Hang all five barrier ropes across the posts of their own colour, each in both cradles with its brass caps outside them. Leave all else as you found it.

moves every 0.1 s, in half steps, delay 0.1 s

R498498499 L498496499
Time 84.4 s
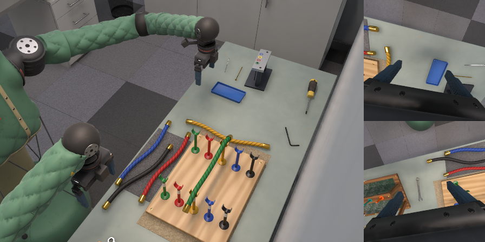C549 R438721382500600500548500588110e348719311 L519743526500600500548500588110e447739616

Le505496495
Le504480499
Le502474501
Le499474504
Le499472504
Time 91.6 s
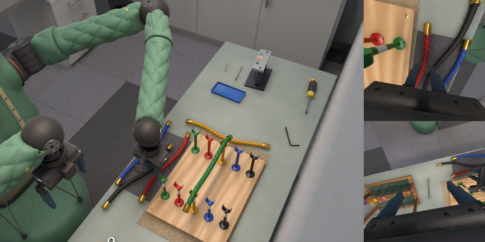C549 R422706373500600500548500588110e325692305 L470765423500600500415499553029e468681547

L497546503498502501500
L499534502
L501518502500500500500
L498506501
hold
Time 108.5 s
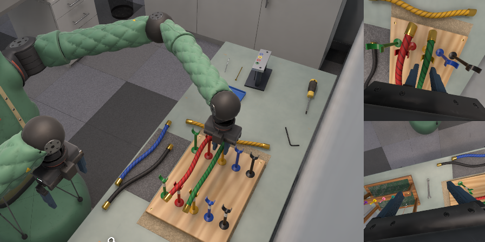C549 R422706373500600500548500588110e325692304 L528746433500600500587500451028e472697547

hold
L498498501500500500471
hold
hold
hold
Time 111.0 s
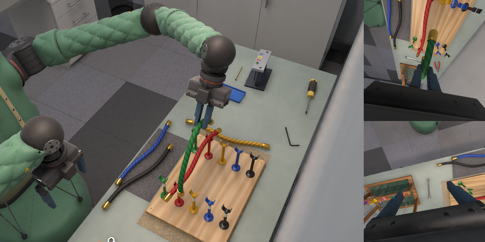C549 R422706373500600500548500588110e325692305 L509694416480591463587500452014e469686544

L454496529e499502527
L454496529
L459498523
L464496522
L471498516
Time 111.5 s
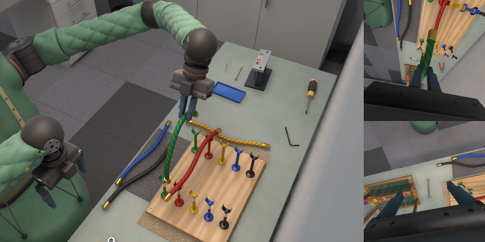C549 R422706373500600500548500588110e325692304 L498693423480591463588500452014e468686555

L477498514
L480496511
L486494508
L491496504
hold
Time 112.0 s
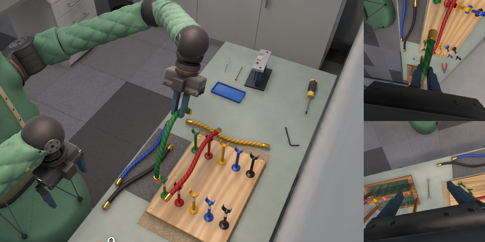C549 R422706373500600500548500588110e325692305 L493693426480591463587500451014e468687559

hold
hold
L496496501
hold
hold
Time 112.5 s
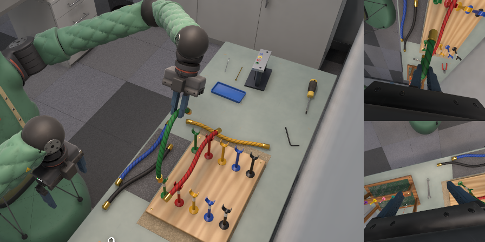C549 R422706373500600500548500588110e325692305 L493693426480591463587500451014e468687559

hold
hold
hold
hold
hold
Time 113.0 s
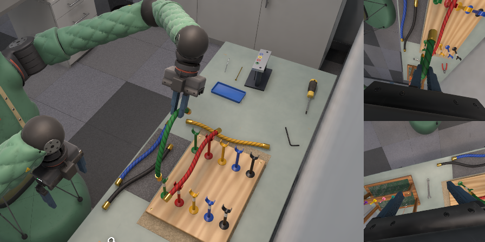C549 R422706373500600500548500588110e325692305 L493693426480591463587500451014e468687559

hold
hold
hold
hold
hold
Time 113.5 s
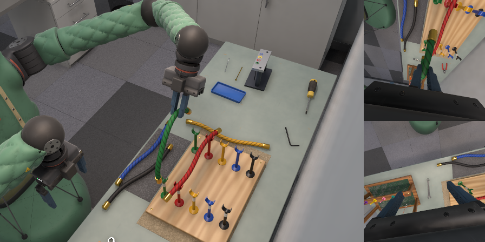C549 R422706373500600500548500588110e325692305 L493693426480591463587500451014e468687559

hold
hold
hold
hold
hold
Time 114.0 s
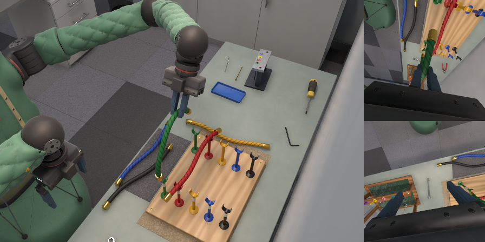C549 R422706373500600500548500588110e325692305 L493693426480591463587500451014e468687559

hold
hold
hold
hold
hold
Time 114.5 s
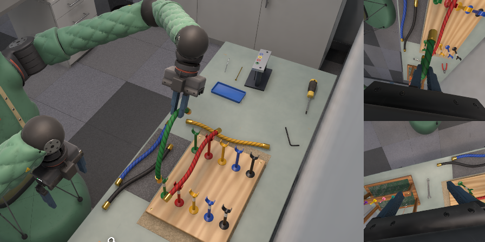C549 R422706373500600500548500588110e325692305 L493693426480591463587500451014e468687559

hold
hold
hold
hold
L495504497
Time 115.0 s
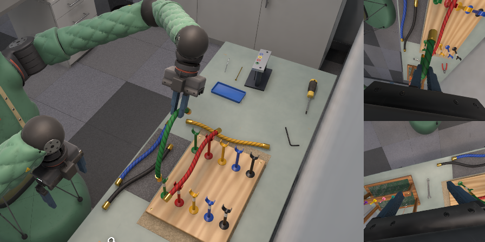C549 R422706373500600500548500588110e325692305 L493693426480591463587500451014e468687559

L494516493e503508489
L494534491
L493550489500498500500
L494568491
L495576497e509538502
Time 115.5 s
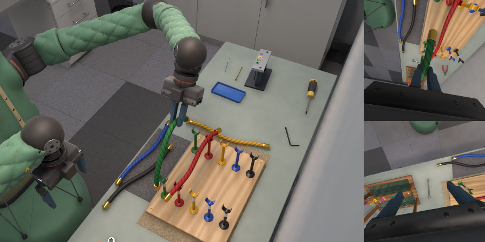C549 R422706373500600500548500588110e325692305 L492703424480591464588500452014e468690559

L499580504502500499500e507536504
L504570514505500497500e505530505
L511568526513500493500e503524505
L518552539518500489500e502510499
L525542549523500486500e500500500
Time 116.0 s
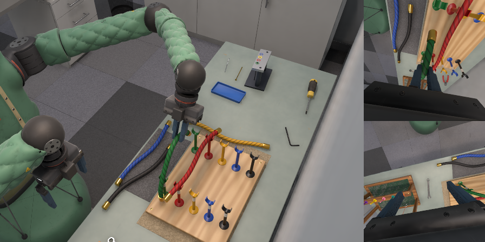C549 R422706373500600500548500588110e325692304 L494723427483594469588500452014e469697563

L529540556527500485500e500494494
L527542555529500484500e500494494
L526546551529500484500
L522548544525500485500
L517548535520500489500
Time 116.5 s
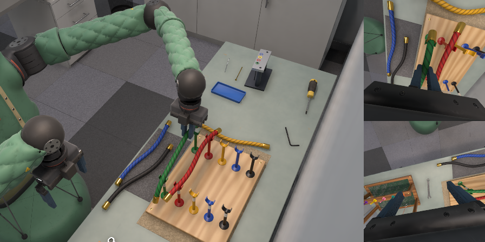C549 R422706373500600500548500588110e325692304 L501736441496600493588500452014e468695566

L510544524516500492500
L506534515511500493500
L502524508507500496500e504504484
L499512504504500499500
L499502502
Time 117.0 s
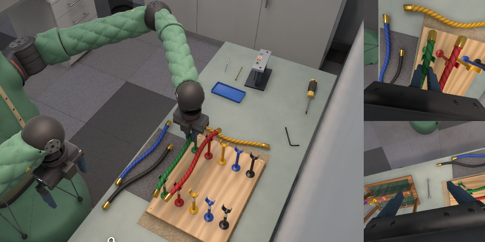C549 R422706373500600500548500588110e325692305 L504746446502600504588500452014e469697566

hold
hold
hold
hold
L498496501501500498515
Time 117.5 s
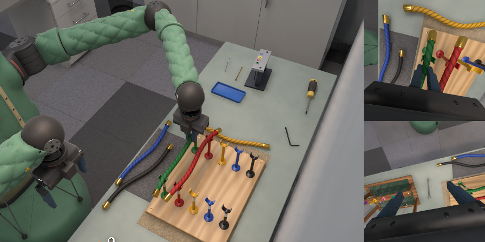C549 R422706373500600500548500588110e325692305 L504746446502600505588500452014e469697566

hold
L498498499500500500500
hold
L498498501
L496488501
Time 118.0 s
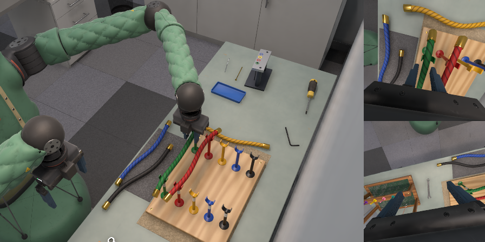C549 R422706373500600500548500588110e325692305 L504747446503600505588500452029e469697566

L496476501
L494458500
L489442499500502500500
L474446496498506501500
L457470493498508501500e500490492
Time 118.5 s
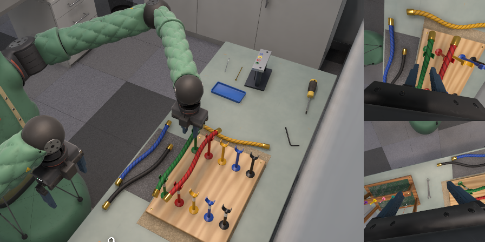C549 R422706373500600500548500588110e325692305 L502737446503600505587500451029e468694565

L435504490498512501500e501500496
L416536487498516501500
L410558486497518503500
L412564486497518503500
L427566490497516503500
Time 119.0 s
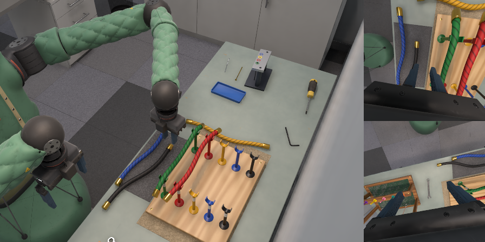C549 R422706373500600500548500588110e325692305 L483745442502600502580500440029e468695567

L445564494497514503500e508532490
L466554496499510502500e506524492
L485538498499506502500
L496522499
hold
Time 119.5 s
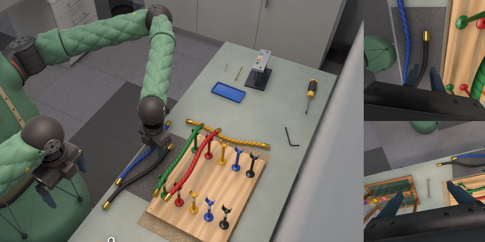C549 R422706373500600500548500588110e325692305 L473759441500600500574500432029e469702567

hold
hold
hold
L500512500
L500530500
L502550499
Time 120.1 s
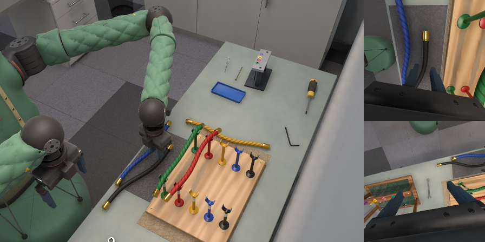C549 R422706373500600500548500588110e325692304 L473762441500600500574500432029e469703567

L502564499
L500554500e506528490
L498534501e504514491
L498512501
hold
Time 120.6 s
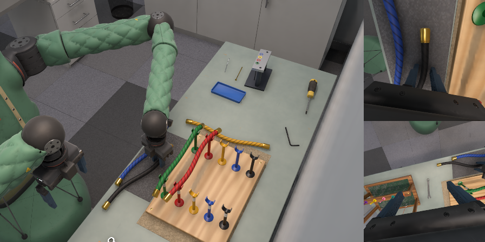C549 R422706373500600500548500588110e325692305 L474775440500600500574500432029e470709567

hold
L498496501500500500471
hold
hold
hold
L498496501
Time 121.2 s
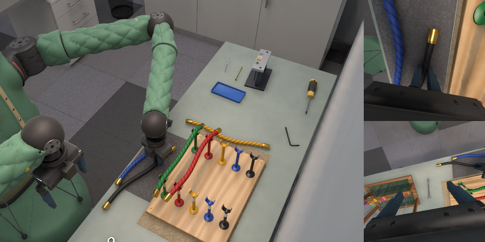C549 R422706373500600500548500588110e325692305 L474775440500600500574500432013e470709567

L498486499498500501500
L495474497497500503500
L490452494493502506500
L487430489490502509500
L481412482487500514500e499484502
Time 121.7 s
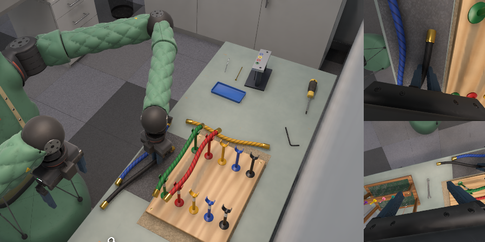C549 R422706373500600500548500588110e325692305 L473768439497600496573500432013e470708567

L476406477484500517500e499484496
L472404472480502518500e499490498
L467406469480502520500e502496491
L461416463482500519500e505496478
L455430454484500517500e506496469
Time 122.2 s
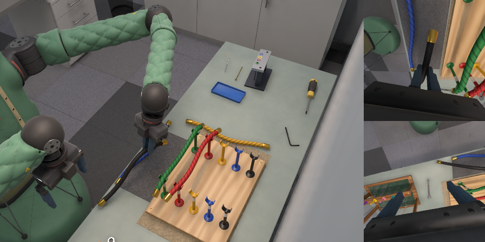C549 R422706373500600500548500588110e325692304 L466743432482596481573500431013e469703569

L447442446485500512500e509500456
L444452442488500509500e510498452
L452454451492500508500e508492452
L470448462493500506500e505490457
L490438476e502482468
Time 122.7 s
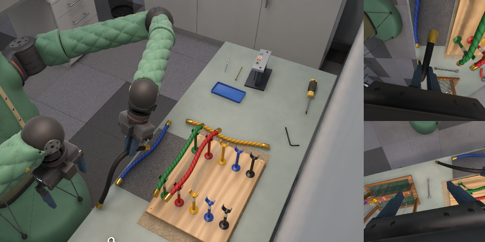C549 R422706373500600500548500588110e325692305 L453729418472591471573500432013e470700560

L509428487498498501500
L523418494498496501500
L532412496498496501500
L544404493498496499500e495464474
L555404490499494498500e495462466
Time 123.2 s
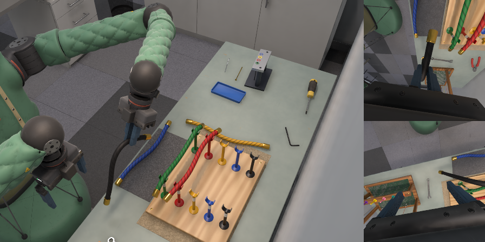C549 R422706373500600500548500588110e325692305 L459709415472591468574499433013e470693555

L565418487499494498500e497472464
L577438486497492497500e499480463
L585464484497492497500e501494465
L591480485497490497500e505502457
L595494484497490497500e505506457
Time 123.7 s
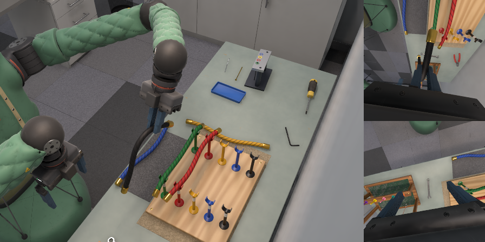C549 R422706373500600500548500588110e325692305 L479693411476591465578497438013e469684548

L601496482497490497500e504506453
L603498481499490496500e504506445
L603498481499490496500e503506441
L600500480497490497500e502506437
L597500483497490497500e500506436
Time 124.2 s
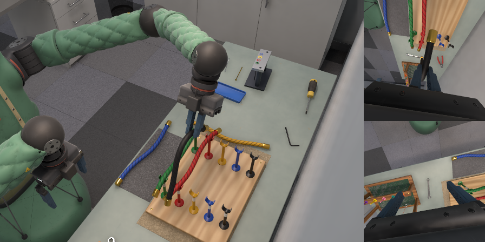C549 R422706373500600500548500588110e325692305 L506692406481591462583495445013e469684538

L591500485498490494500
L581498485498490494500
L577498486499490496500
L569498488497492497500
L557498489e492502430
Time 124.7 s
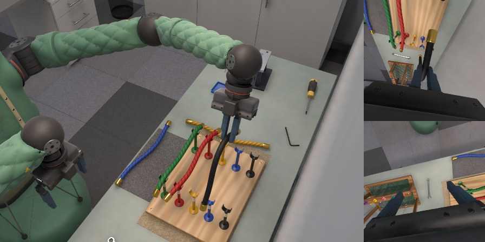C549 R422706373500600500548500588110e325692304 L529692401486590460588492452013e469684524

L546498494499496498500e489498435
L530496496499496498500
L522498498499496498500
L516498498
L512498499499498498500
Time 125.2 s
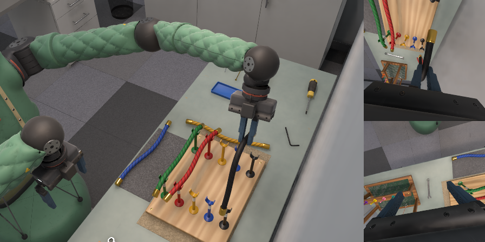C549 R422706373500600500548500588110e325692304 L540692399488590459589491455013e467682514

hold
hold
hold
hold
hold
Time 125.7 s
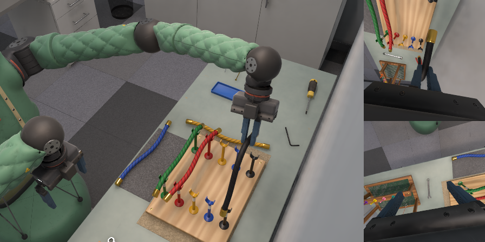C549 R422706373500600500548500588110e325692304 L541692399489590459589490456013e467682513

hold
L499498504
hold
hold
hold
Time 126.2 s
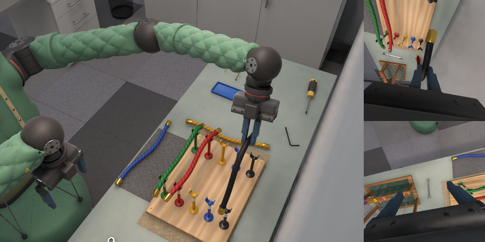C549 R422706373500600500548500588110e325692304 L541692399489590459589490456013e467682513

L497496503
hold
hold
hold
hold
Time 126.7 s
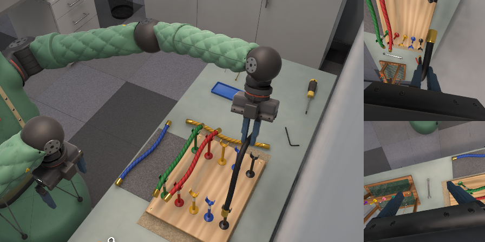C549 R422706373500600500548500588110e325692304 L541692399489590459589490456013e467682513

hold
hold
hold
hold
hold
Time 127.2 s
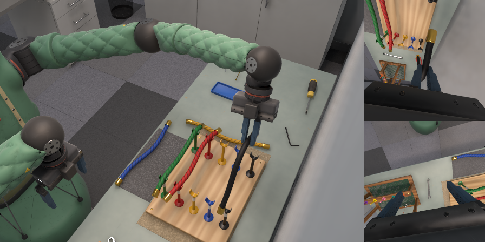C549 R422706373500600500548500588110e325692304 L541692399489590459589490456013e467682513

hold
hold
hold
hold
hold
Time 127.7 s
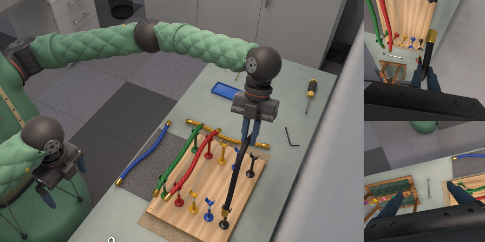C549 R422706373500600500548500588110e325692304 L541692399489590459589490456013e467682513

hold
hold
hold
hold
hold
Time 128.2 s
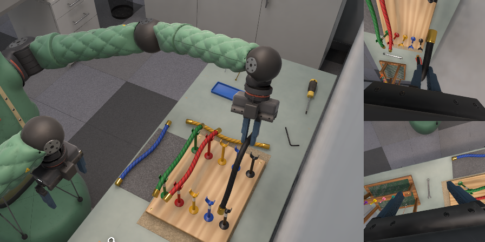C549 R422706373500600500548500588110e325692304 L541692399489590459589490456013e467682513

hold
hold
hold
hold
L496506501
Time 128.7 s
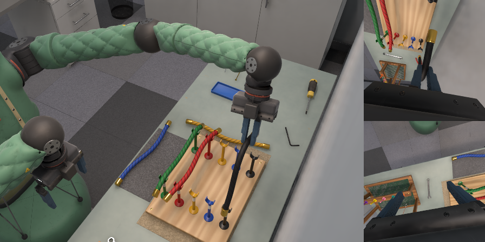C549 R422706373500600500548500588110e325692304 L541692399489590459589490456013e467682513

L496518499
L495540497
L496558499
L499576502e512544499
L502580508502500499500e510542499
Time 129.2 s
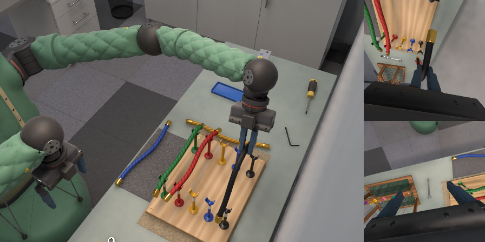C549 R422706373500600500548500588110e325692304 L541703398490590459589490456013e469687516

L508582523509500496500e508538500
L515576535516500492500
L520564546521500486500
L527562555527500485500
L528560559531500484500
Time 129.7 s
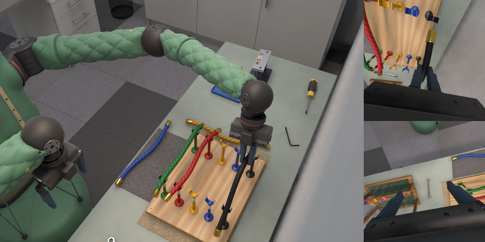C549 R422706373500600500548500588110e325692305 L545724406497596471588489455013e471694522

L526562553531500484500e499508482
L524560545527500485500e498510484
L518556537522500488500e501516479
L511548528516500490500
L507540521513500493500
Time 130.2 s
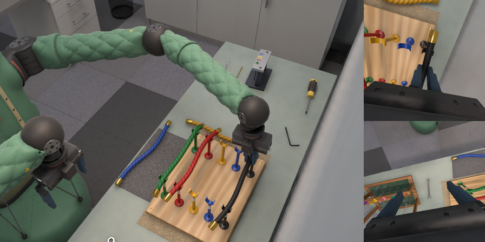C549 R422706373500600500548500588110e325692305 L551741418509599495587490452013e471695524

L503526512507500496500
L502514506503500497500
hold
L499498502
hold
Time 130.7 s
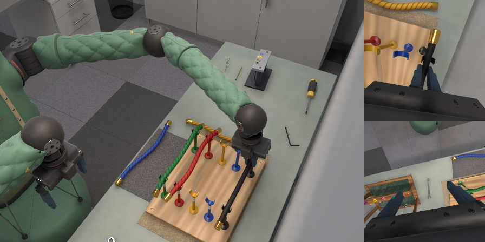C549 R422706373500600500548500588110e325692305 L553746420512599500587489451013e472696524

hold
hold
hold
hold
hold
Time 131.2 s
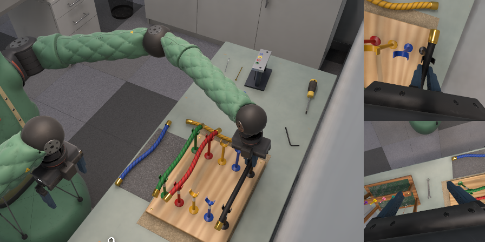C549 R422706373500600500548500588110e325692304 L553746420512599499587489451013e472697524

L497498503500500500515
hold
L499498502
hold
L498494501
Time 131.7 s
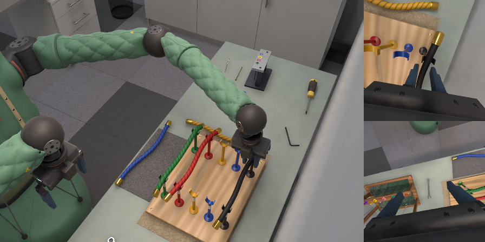C549 R422706373500600500548500588110e325692304 L553747420512599500587489451028e472697525

L498484501
L499470502
L497450505500502500500
L498436507500504500500e493482473
L497440513501512502500e494482477
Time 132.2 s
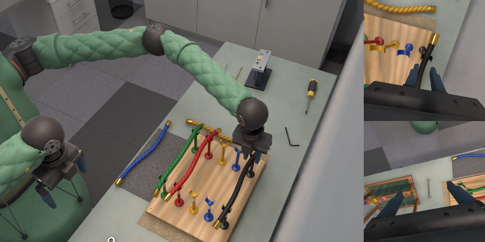C549 R422706373500600500548500588110e325692305 L553739420512599499586489451028e471695524

L498452523501520502500
L501478535501528502500
L503496543501532502500
L501506545501536504500
L499508546501538504500
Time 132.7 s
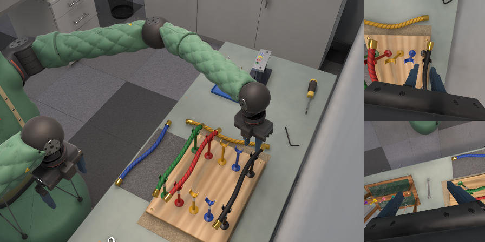C549 R422706373500600500548500588110e325692304 L553732428510599498573491432028e471691530

L499510546501538504500e505518517
L499510546501538504500e504516515
L501508545501538502500e504516515
L501510545501538502500
L499510546503538503500
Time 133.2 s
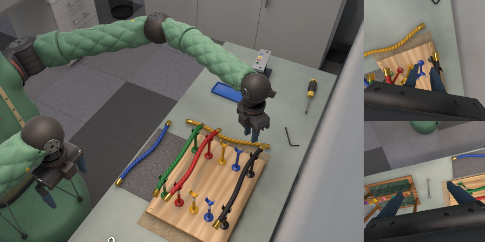C549 R422706373500600500548500588110e325692304 L553736440506600496545494411028e471693541

L499510546503538503500
L499508544502538501500
L501506543502536501500
L501506543502536501500
L499510544502538501500e503514510
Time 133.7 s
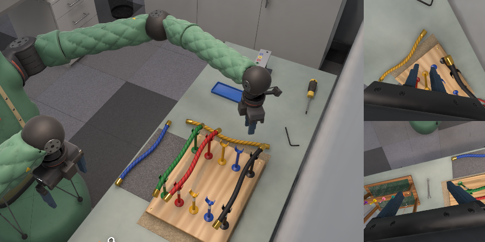C549 R422706373500600500548500588110e325692305 L554739452502600497511496401028e471697550

L499512546502538501500e503512510
L500518539502536501500e502514506
L500534533502534501500
L498552523504530501500
L497564513502524501500
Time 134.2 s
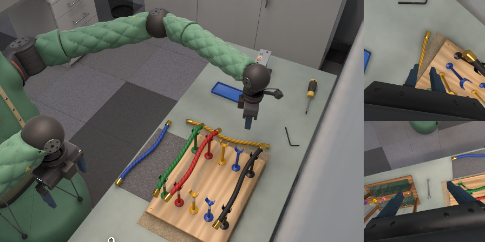C549 R422706373500600500548500588110e325692305 L555746462500600499478499402028e471700558

L498566507502518499500
L499546502502512499500
L496526501
L496510499500502500500e505510480
Le503504481
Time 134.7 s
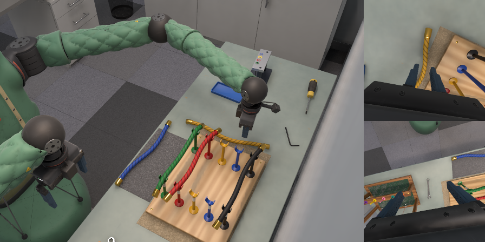C549 R422706374500600500548500588110e325692305 L555759463500600500466500406028e471707560

hold
hold
hold
hold
L498496499
L497494497
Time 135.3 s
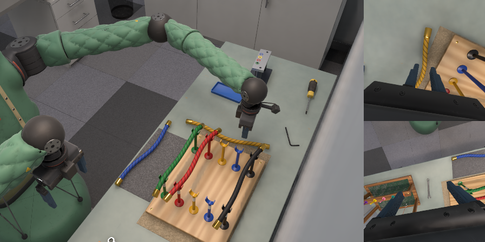C549 R422706373500600500548500588110e325692304 L555760463500600500466500406028e471706560

hold
hold
hold
L498506501
L496518501499498498500
L496534501499496498500
